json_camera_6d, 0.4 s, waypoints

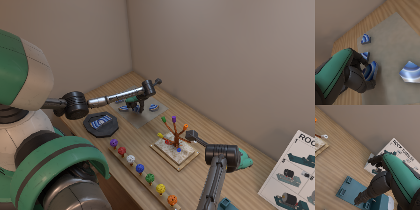R 211 205 731, 1 76 66, 70 -47 53, 96, tips 15 -12 123, 21 106 124, 4 106 125, -13 107 122, -28 104 102. L -112 22 1277, 1 75 66, 80 39 -46, 24, tips 15 -18 124, 16 -71 125, 7 -44 67, -10 -40 60, -21 -40 54. Base. Camera 1678, -1 -76 -66
{"right": {"position": [0.211, 0.205, 0.731], "rotation": [-0.714, -0.454, 0.534, 0.701, -0.473, 0.534], "gripper": 0.096, "thumb": [0.015, -0.012, 0.123], "index": [0.021, 0.106, 0.124], "middle": [0.004, 0.106, 0.125], "ring": [-0.013, 0.107, 0.122], "little": [-0.028, 0.104, 0.102]}, "left": {"position": [-0.112, 0.022, 1.277], "rotation": [0.602, -0.529, 0.598, 0.798, 0.390, -0.459], "gripper": 0.024, "thumb": [0.015, -0.018, 0.124], "index": [0.016, -0.071, 0.125], "middle": [0.007, -0.044, 0.067], "ring": [-0.010, -0.040, 0.060], "little": [-0.021, -0.040, 0.054]}, "base": [0.000, 0.000, 0.000]}

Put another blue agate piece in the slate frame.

{"right": {"position": [0.210, 0.204, 0.731], "rotation": [-0.713, -0.453, 0.534, 0.701, -0.474, 0.533], "gripper": 0.096, "thumb": [0.015, -0.012, 0.123], "index": [0.021, 0.106, 0.124], "middle": [0.004, 0.106, 0.125], "ring": [-0.013, 0.107, 0.122], "little": [-0.028, 0.104, 0.102]}, "left": {"position": [-0.157, 0.036, 1.245], "rotation": [0.913, -0.273, 0.303, 0.407, 0.599, -0.689], "gripper": 0.009, "thumb": [0.016, -0.030, 0.122], "index": [0.017, -0.060, 0.123], "middle": [0.007, -0.044, 0.064], "ring": [-0.010, -0.041, 0.057], "little": [-0.021, -0.041, 0.052]}, "base": [0.000, 0.000, 0.000]}
